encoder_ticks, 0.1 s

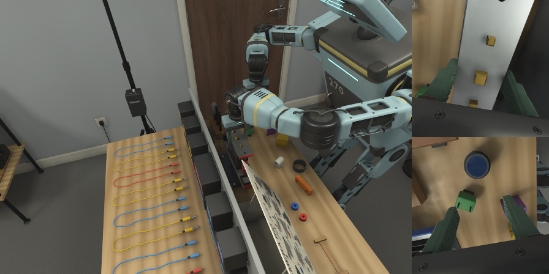R joints 91 64 -77 132 -100 92 157, 363 -267 171, 0 0 -100, -100 0 0, 60. L joints 109 3 -93 68 90 -86 -25, 536 -28 187, -1 0 -100, 100 -1 -1, 57. Torso joints 451. Base. Camera 790 719 937, -12 -73 -68, -96 25 -9
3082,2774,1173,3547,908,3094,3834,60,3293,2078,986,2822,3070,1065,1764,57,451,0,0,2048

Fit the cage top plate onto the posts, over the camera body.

3081,2774,1173,3547,908,3094,3835,60,3288,2081,984,2827,3067,1069,1766,47,451,0,0,2048
